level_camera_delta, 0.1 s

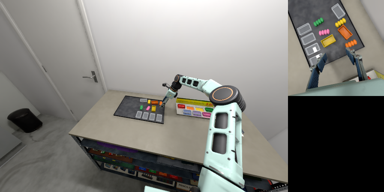R 172 580 663, -32 94 14, 39 0 92, 76. Base. Camera 665, 0 60 80, 100 0 0

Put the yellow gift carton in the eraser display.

R448508503500481499500 B500500500
